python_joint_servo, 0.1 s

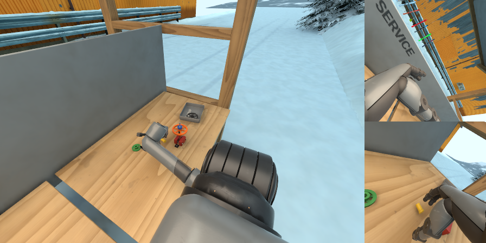R joints -3 16 11 98 -18 -74 61, 476 -519 75, 7 -5 -100, 39 -92 7, 75, tips 17 1 124, 28 92 125, 6 92 124, -13 40 67. L joints 10 61 35 121 98 -59 98, 532 320 628, 31 -95 10, -92 -27 30, 96, tips 17 13 122, 29 -106 123, 6 -107 125, -18 -107 121. Torso joints 782. Base. Head -62 41. Camera 90 -74 706, 36 -67 -65, -88 -47 0
right.servo_j([-0.048, 0.271, 0.197, 1.709, -0.310, -1.296, 1.060])
right.gripper.move(0.075)
right.move_thumb(0.017, 0.001, 0.124)
right.move_index(0.028, 0.092, 0.125)
right.move_middle(0.006, 0.092, 0.124)
right.move_ring(-0.013, 0.040, 0.067)
left.servo_j([0.177, 1.068, 0.615, 2.119, 1.708, -1.029, 1.718])
left.gripper.move(0.096)
left.move_thumb(0.017, 0.013, 0.122)
left.move_index(0.029, -0.106, 0.123)
left.move_middle(0.006, -0.107, 0.125)
left.move_ring(-0.018, -0.107, 0.121)
torso.move(0.782)
base.move(0.000, 0.000, 0.000)
head.move(-1.077, 0.707)

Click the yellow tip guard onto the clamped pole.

right.servo_j([0.053, 0.326, 0.244, 1.589, -0.240, -1.340, 1.019])
right.move_middle(0.006, 0.092, 0.125)
left.servo_j([0.178, 1.068, 0.614, 2.118, 1.708, -1.029, 1.718])
